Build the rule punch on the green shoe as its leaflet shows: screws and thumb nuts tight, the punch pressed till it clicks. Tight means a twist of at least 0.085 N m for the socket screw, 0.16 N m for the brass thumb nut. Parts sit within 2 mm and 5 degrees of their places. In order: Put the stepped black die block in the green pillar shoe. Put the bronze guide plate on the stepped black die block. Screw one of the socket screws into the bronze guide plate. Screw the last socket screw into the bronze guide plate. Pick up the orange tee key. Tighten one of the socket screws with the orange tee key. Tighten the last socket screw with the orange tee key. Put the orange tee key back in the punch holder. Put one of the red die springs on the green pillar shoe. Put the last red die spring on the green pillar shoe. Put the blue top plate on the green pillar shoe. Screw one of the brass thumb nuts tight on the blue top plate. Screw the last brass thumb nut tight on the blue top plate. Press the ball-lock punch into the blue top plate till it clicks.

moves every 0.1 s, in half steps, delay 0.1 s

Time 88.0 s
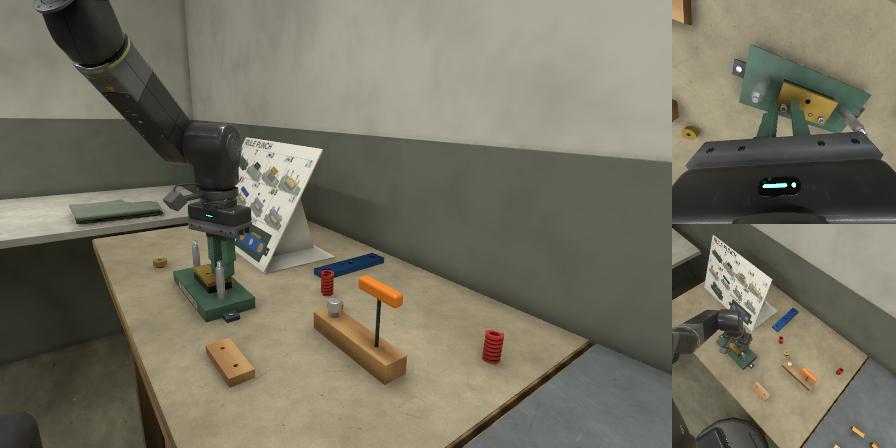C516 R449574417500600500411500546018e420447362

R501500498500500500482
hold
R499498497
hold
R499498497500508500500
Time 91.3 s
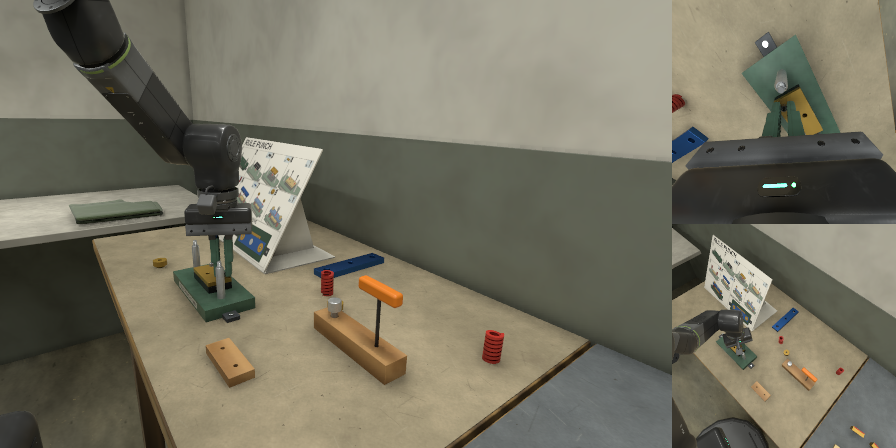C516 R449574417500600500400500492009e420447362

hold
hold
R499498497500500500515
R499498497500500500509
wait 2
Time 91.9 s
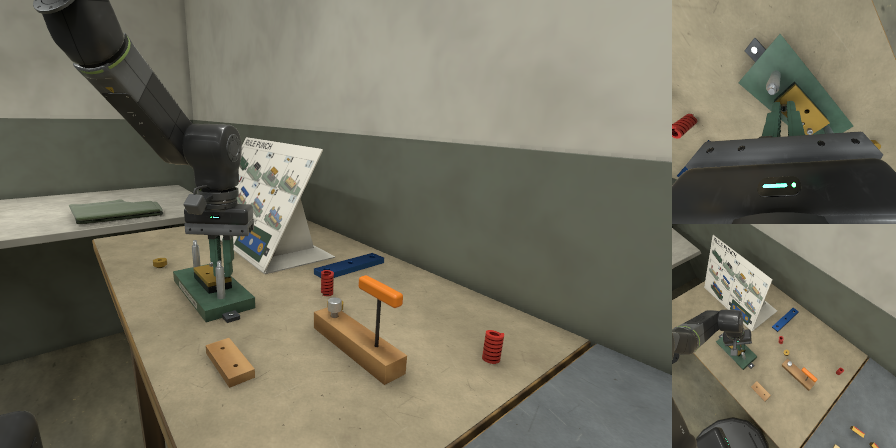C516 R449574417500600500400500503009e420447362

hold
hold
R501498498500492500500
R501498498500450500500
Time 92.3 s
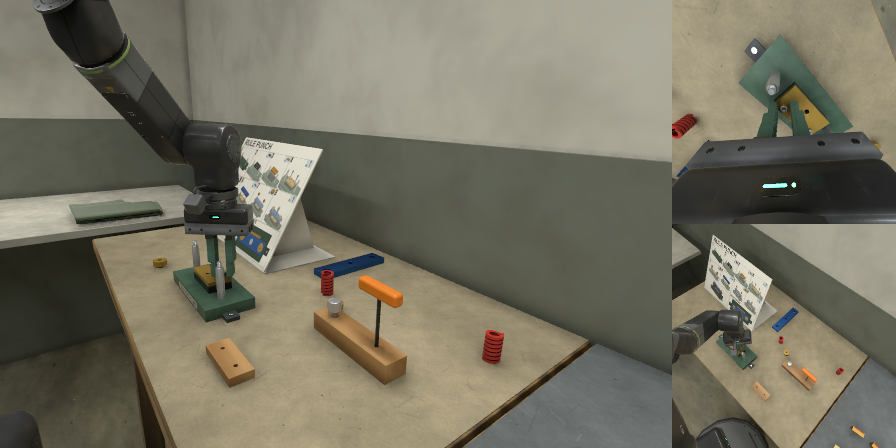C516 R449574417500600500400500503018e420447362

R499498497500406500500
R499498497500384500500
R499498497500380500500
R501500498500378500500
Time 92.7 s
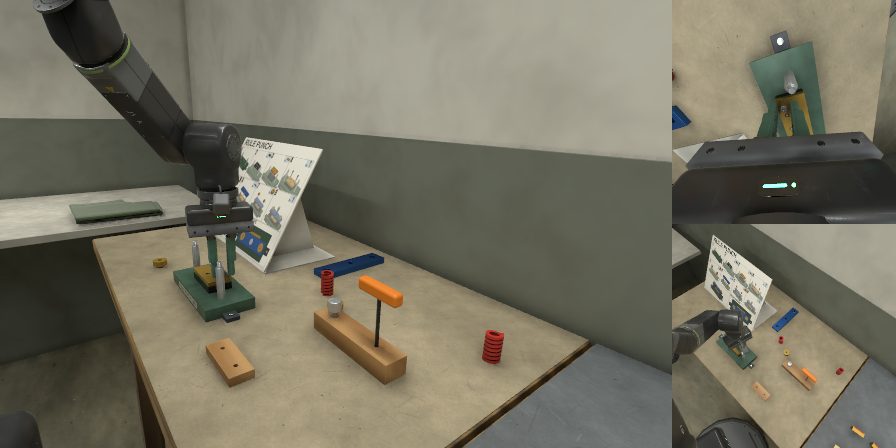C516 R449574417500600500415500448018e420447362

R499500497500378500500
R499498497500380500500
R498498499500380500500
R500498500500380500500
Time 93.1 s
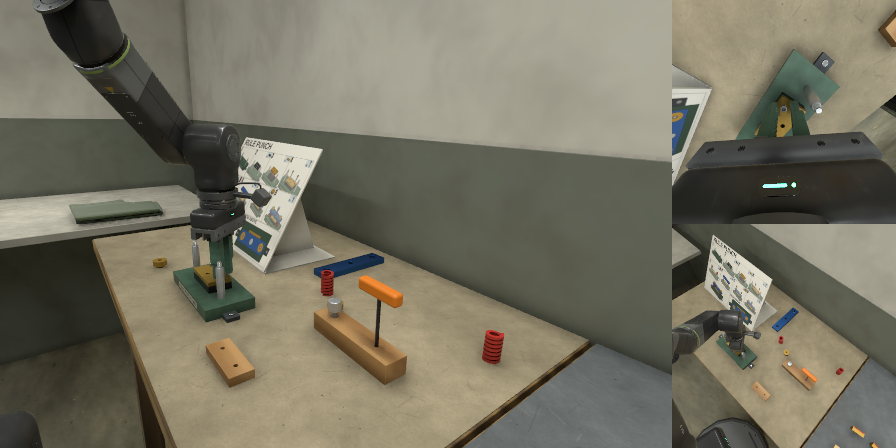C516 R449574417500600500488500401018e420447362

R501498498500380500500
R499498497500380500500
R499500497500380500500
R499500497500378500500
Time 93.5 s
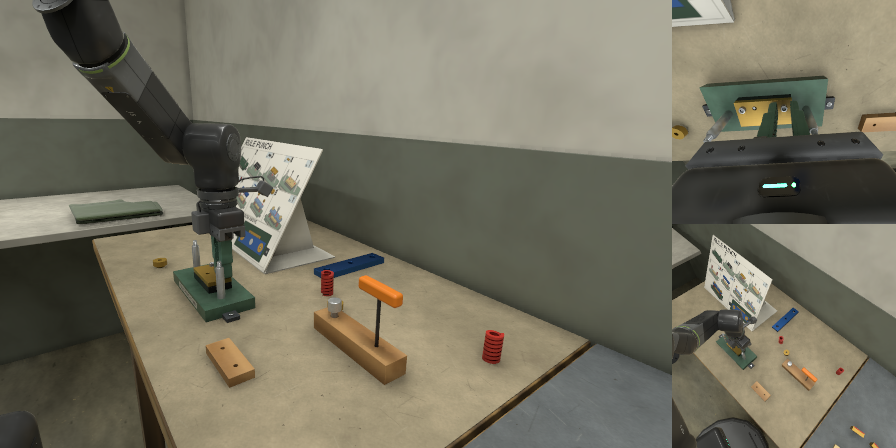C516 R449574417500600500570500428018e420447362

R501498498500378500500
R499498497500380500500
R499498497500380500500
R499498497500380500500
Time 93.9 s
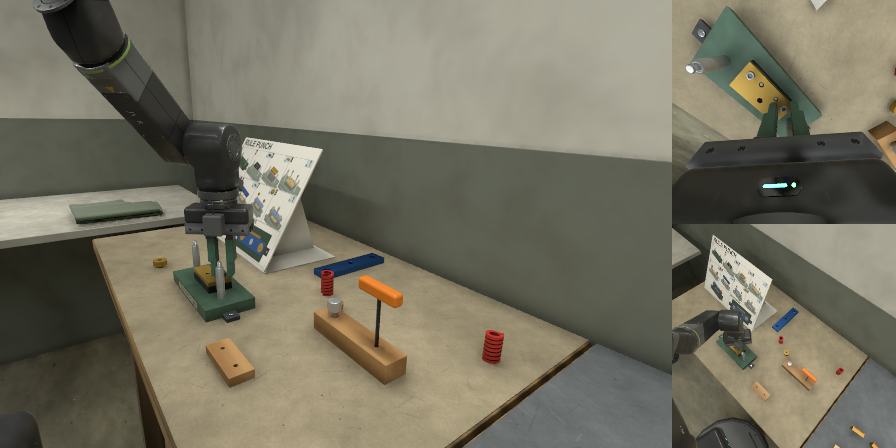C516 R449574417500600500600500510018e420447362

R501498498500380500500
R501498498500380500500
R499500497500380500500
R499500497501380498500
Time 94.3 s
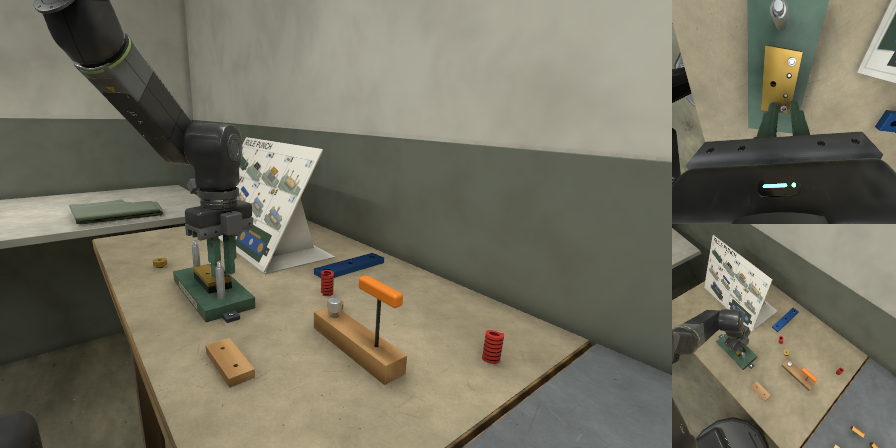C516 R449574417500600500555500584018e420447362

R498498499501378498500
R498498499500378500500
R501498498500380500500
R501498498500380500500
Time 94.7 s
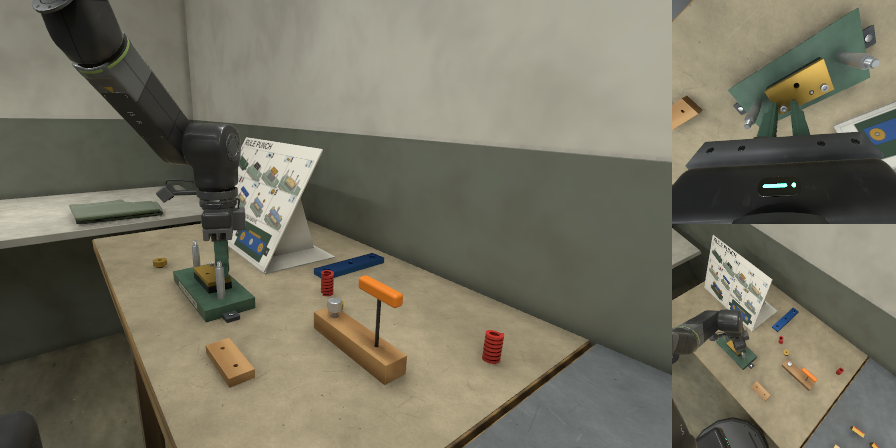C516 R449574417500600500468500595018e420447362

R499498497500388500500
R499500497500430500500
R499500497500474500500
hold
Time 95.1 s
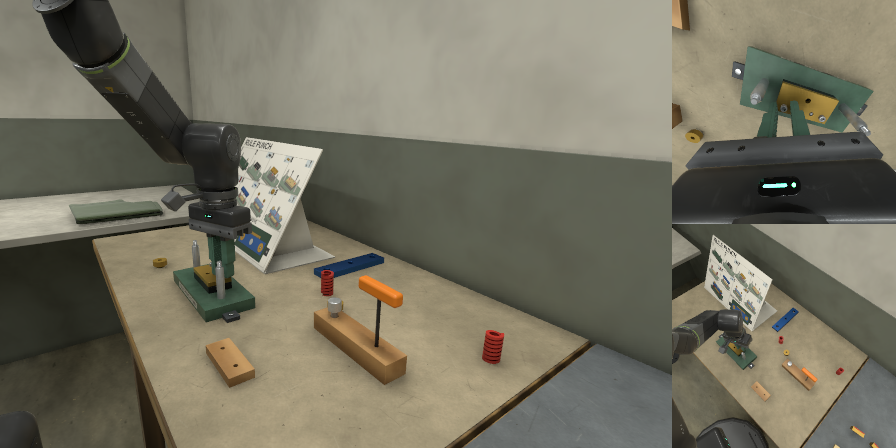C516 R449574417500600500412501547018e420447362

hold
R501498498502500501482
hold
hold
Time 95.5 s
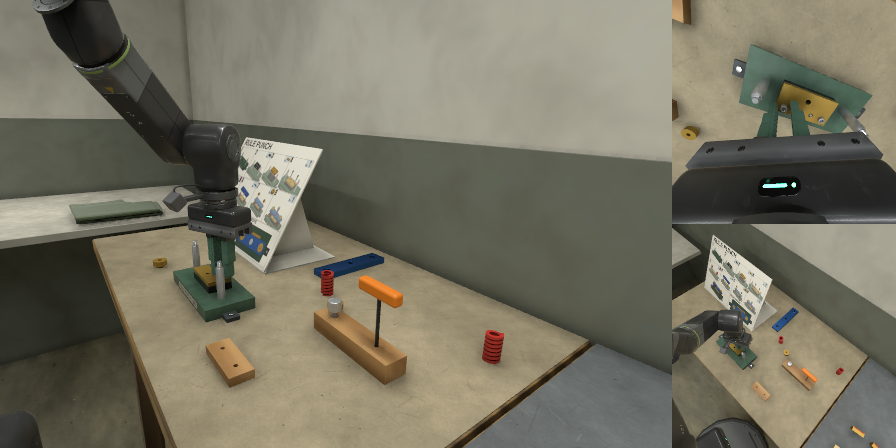C516 R449574417500600500411500546018e420447362

hold
R499498497
hold
R499498497500508500500
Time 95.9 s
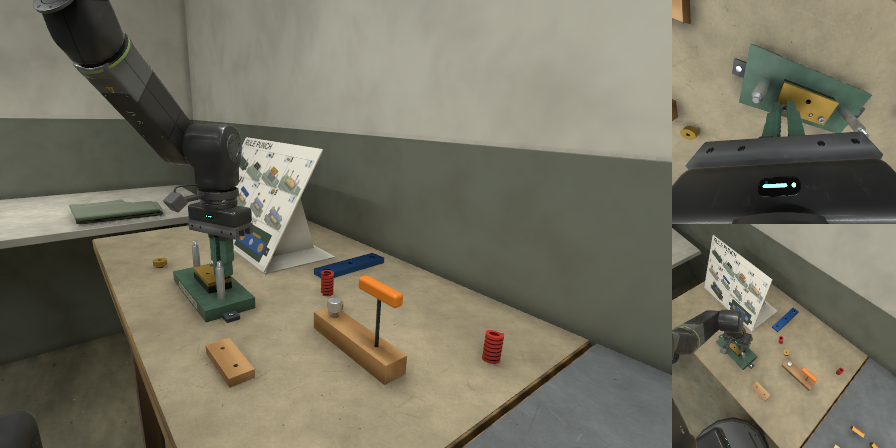C516 R449574417500600500411500546009e420447362

R499498497500550500500
R499498497500596500500
R499498497500616500500
R499498497500620500500
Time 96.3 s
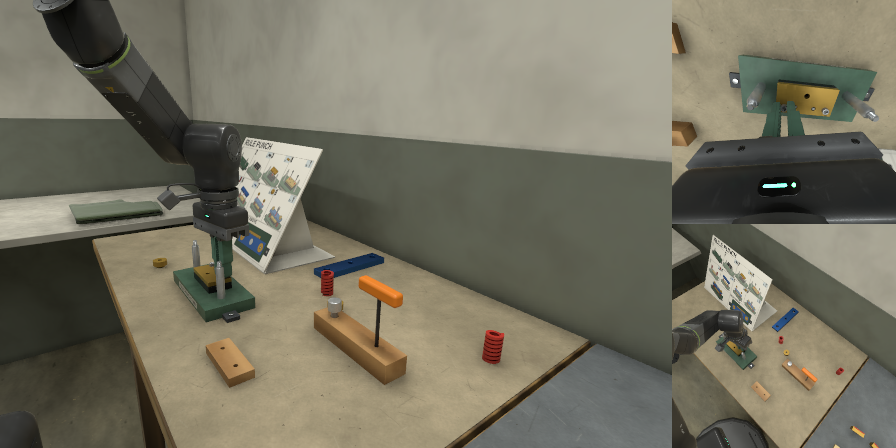C516 R449574417500600500434500575009e420447362

R499498497500620500500
R499498497500620500500
R499498497500620500500
R498498499500620500500
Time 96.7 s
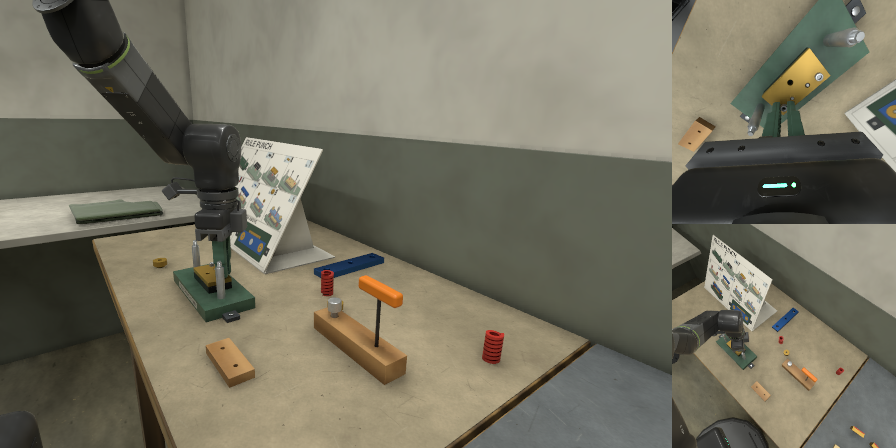C516 R449574417500600500527500596009e420447362

R498498499500620500500
R498498499500622500500
R498498499502622501500
R498498499502620501500
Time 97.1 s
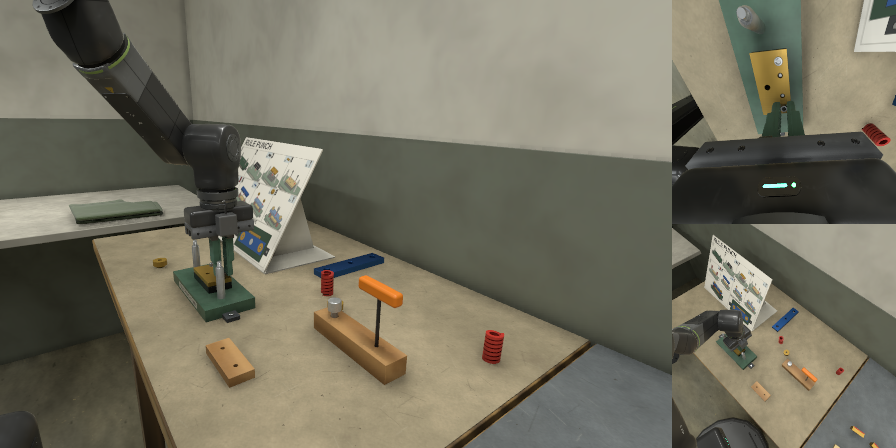C516 R449574417501600500592500538009e420447362

R500498500502620501500
R500498500500620500500
R500498500500620500500
R501498498502620501500
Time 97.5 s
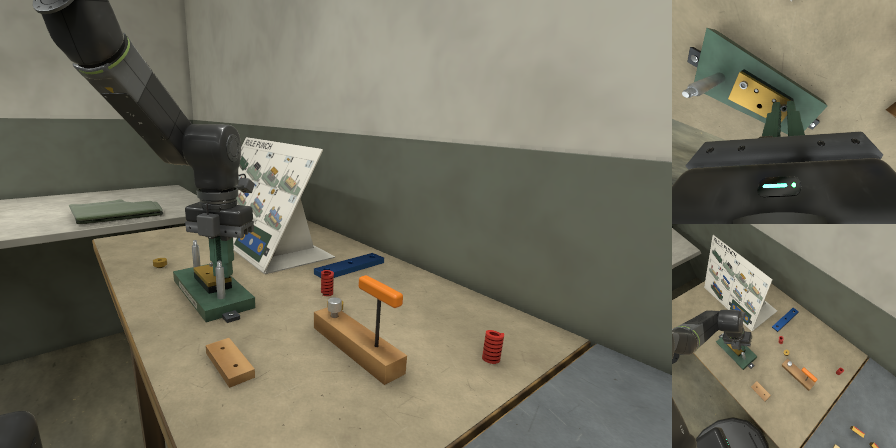C516 R449574417500600499588499452009e420447362

R501498498503622499500
R501498498500622500500
R501498498500620500500
R501498498500620500500
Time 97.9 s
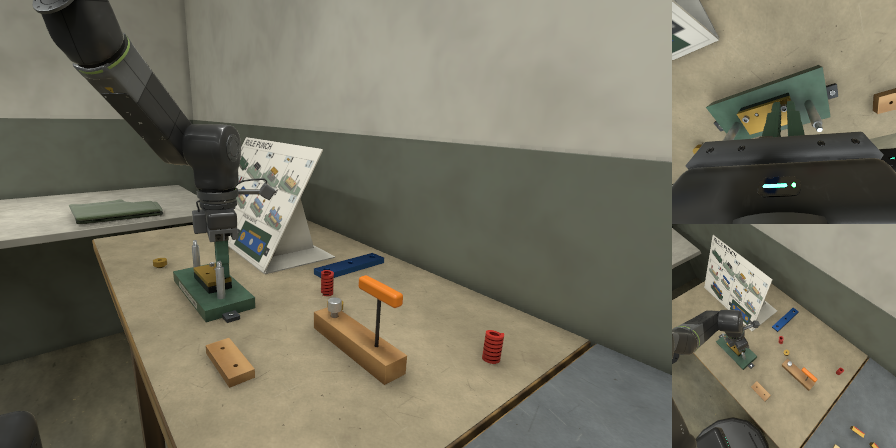C516 R449574417500600500528500404009e420447362

R501498498501620498500
R501498498501620498500
R501498498501620498500
R501498498500622500500
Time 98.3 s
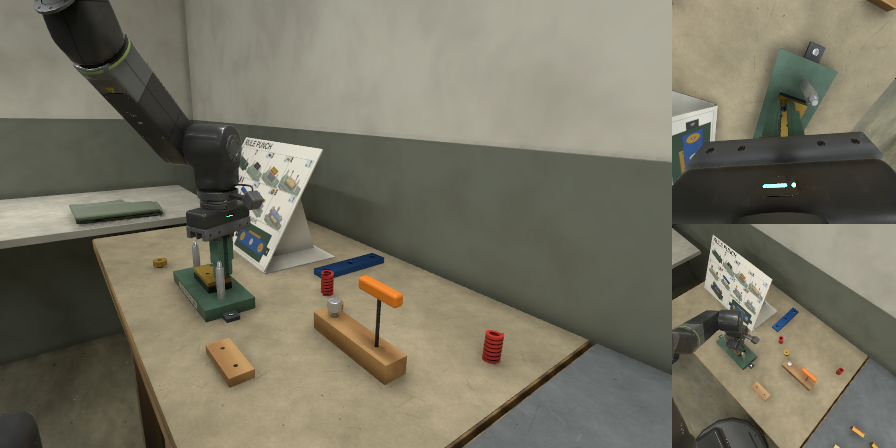C516 R449574417500600500443500418009e420447362

R499498497500622500500
R499498497501612498500
R499498497501570498500
R499498497500526500500
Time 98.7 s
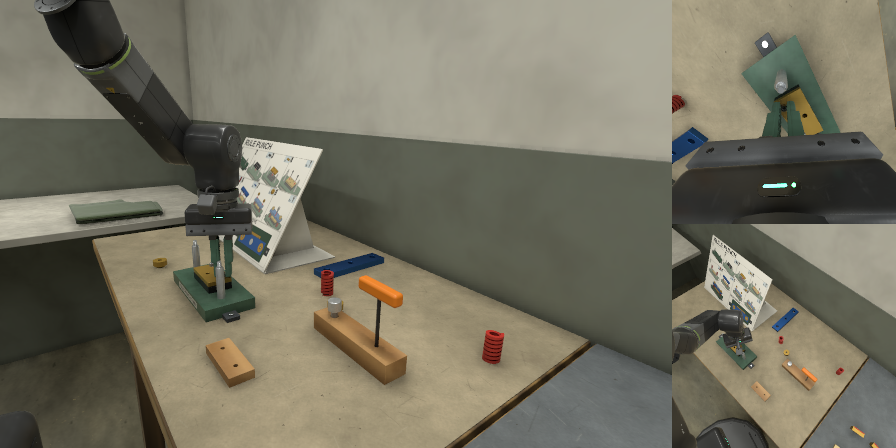C516 R449574417500600500400500492009e420447362

hold
hold
R499498497500500500515
R499498497500500500510
hold
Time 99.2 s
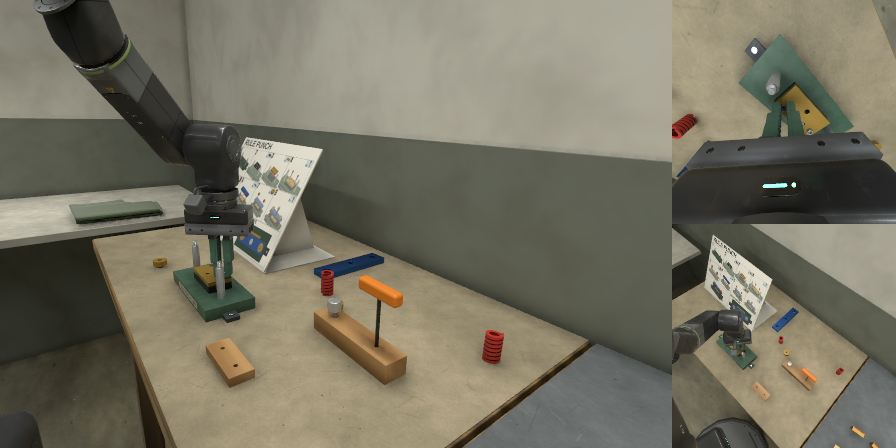C516 R449574417500600500400500503009e420447362

hold
hold
hold
R501498498500472500500
R501498498500426500500
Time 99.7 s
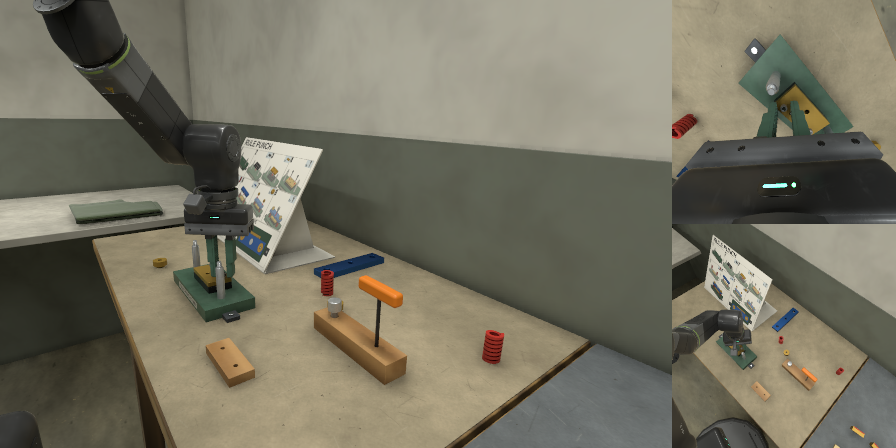C516 R449574417500600500400500503019e420447362

R499500497500392500500
R499500497500382500500
R499498497500380500500
R501498498500380500500
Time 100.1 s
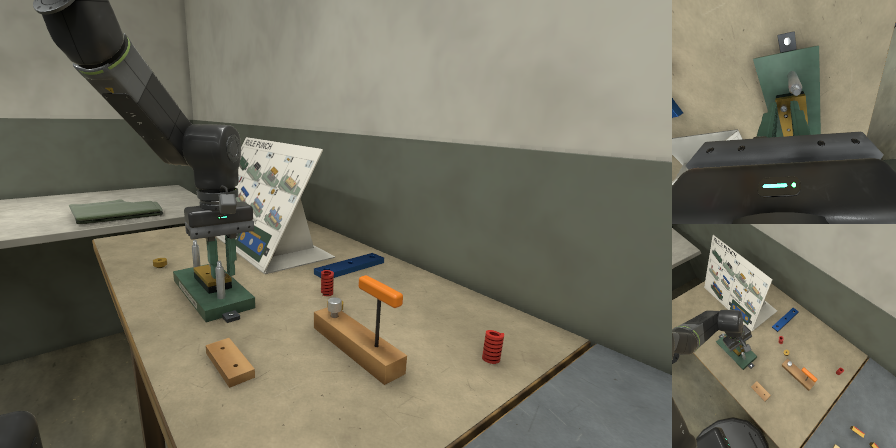C516 R449574417500600500428500430019e420447362

R499498497500380500500
R499498497500380500500
R498498499500380500500
R500500500499380502500
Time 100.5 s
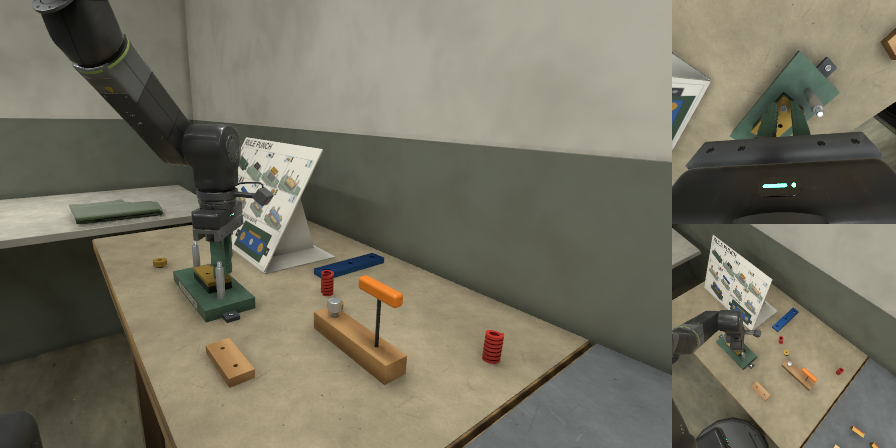C516 R449574417501600500509500400019e420447362

R501500498499380502500
R499498497500380500500
R499498497500380500500
R499498497500380500500
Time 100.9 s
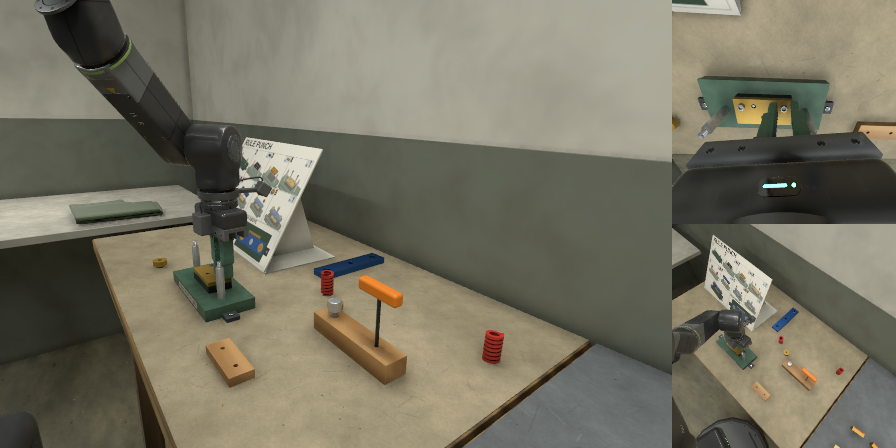C516 R449574417500600500577500436019e420447362

R501498498500380500500
R499498497500378500500
R499500497500378500500
R499500497500380500500
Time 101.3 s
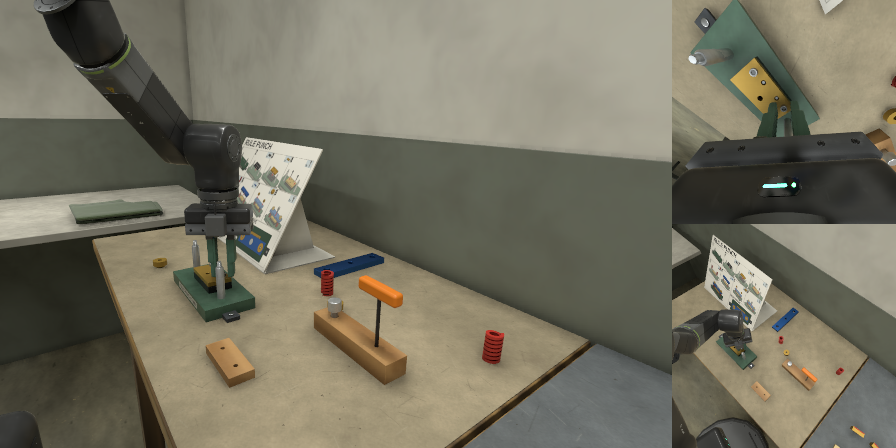C516 R449574417500600500598500520019e420447362

R501498498500380500500
R501498498500380500500
R499498497502380501500
R498498499502380501500
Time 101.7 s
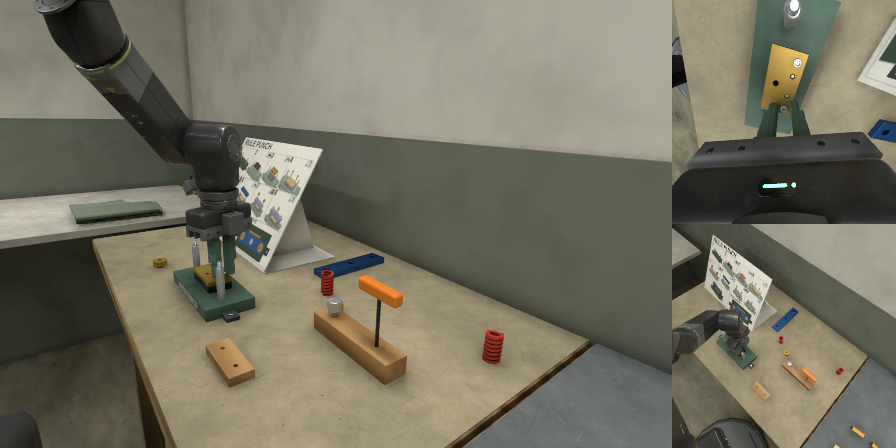C516 R449574417500600499546500589019e420447362

R499498497500380500500
R499500497501380498500
R499500497500380500500
R501498498500380500500
